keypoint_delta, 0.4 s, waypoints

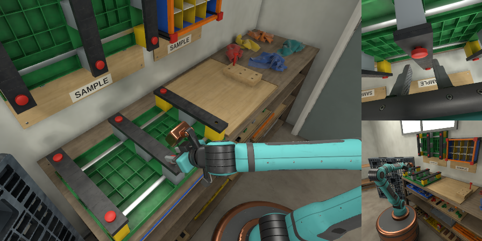R -20 624 472, -59 62 52, -66 0 -75, 40. Camera 788, 0 70 72, 100 -1 0

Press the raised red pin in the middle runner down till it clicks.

R500500500481499479518499521
